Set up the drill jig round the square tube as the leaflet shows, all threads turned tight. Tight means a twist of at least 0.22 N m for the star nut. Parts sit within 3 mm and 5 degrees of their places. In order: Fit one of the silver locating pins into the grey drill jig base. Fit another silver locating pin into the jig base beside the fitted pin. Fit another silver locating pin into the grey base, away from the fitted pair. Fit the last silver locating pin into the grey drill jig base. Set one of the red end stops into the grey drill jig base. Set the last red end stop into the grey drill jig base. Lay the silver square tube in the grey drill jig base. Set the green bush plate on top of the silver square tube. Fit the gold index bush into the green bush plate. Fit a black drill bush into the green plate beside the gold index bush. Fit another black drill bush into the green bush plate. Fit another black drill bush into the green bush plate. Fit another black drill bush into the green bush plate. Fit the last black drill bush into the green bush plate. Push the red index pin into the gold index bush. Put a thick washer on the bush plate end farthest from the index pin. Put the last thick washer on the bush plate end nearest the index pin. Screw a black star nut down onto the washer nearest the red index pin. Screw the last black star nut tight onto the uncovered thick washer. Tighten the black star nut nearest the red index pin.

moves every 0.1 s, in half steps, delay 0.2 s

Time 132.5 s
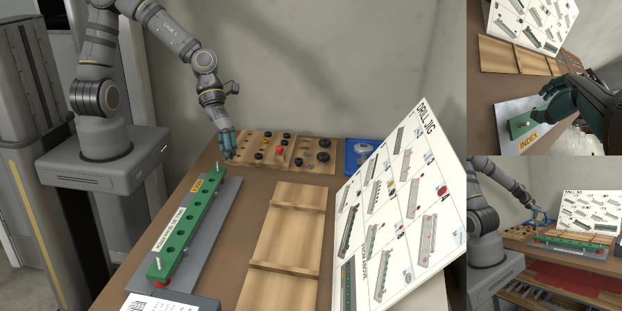C528 R492603449496600497535499406032t513517604i520562605m505562605e422517505

R509500515500492500500
R516502531500482500500
R528504552501468498500
R535506568501458498500
R539508579501452498500
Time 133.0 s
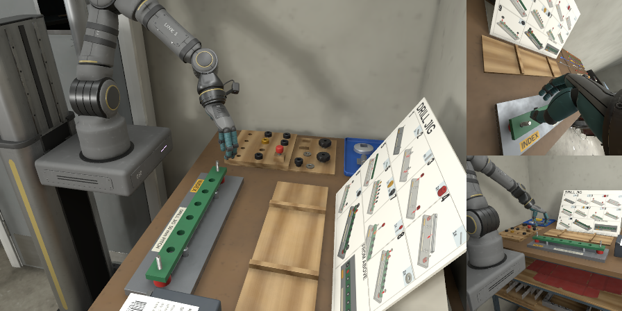C528 R493603451497600497538498408032t513517604i520562605m505562605e421517505

R543508585503450500500
R543508585503450500500
R544508586503450500500
R544508586503450500500
